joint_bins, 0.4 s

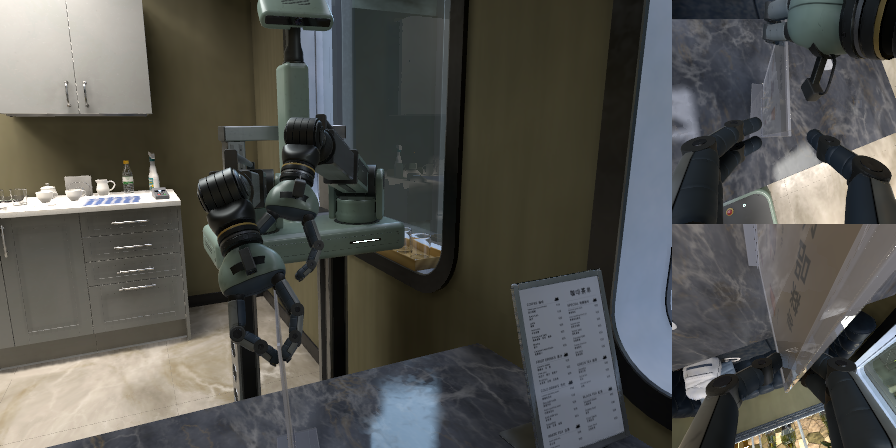R joints 17 96 261 20 -62 -99, 850 -334 281, 62 13 -77, 12 96 26, 0, tips 0 -9 144, 12 6 145, -12 7 145. L joints -34 103 245 3 -73 109, 677 -275 337, 38 -32 -87, -31 -93 21, 49, tips 0 34 145, 12 -32 147, -12 -32 146. Torso joints 637. Camera 1380 -482 557, -90 39 -20, 40 92 -1

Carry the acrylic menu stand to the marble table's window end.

128 128 128 128 128 128 0 128 128 128 128 128 128 128 128 128 128 126 131 128 130 128 84 128 122 127 128 133 127 128 132 128 128
